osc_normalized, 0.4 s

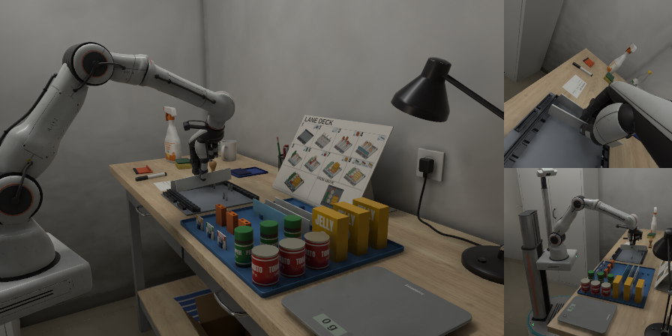R 680 91 73, 3 4 -100, 26 96 5, 0, tips 21 57 176, 33 75 179, 9 77 177, -14 60 80, -31 59 72. Base. Camera -159 -1023 423, 68 69 -23, 71 -70 -2

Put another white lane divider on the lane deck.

[-0.003, 0.000, -0.013, 0.021, 0.048, -0.067, 1.00, 0.000, 0.000, 0.000, 0.000, 0.000, 0.000, 0.000, 0.000, 0.000, 0.000, 0.000, 0.000, 0.000, 0.000, 0.000, 0.000, 0.000, 0.000]
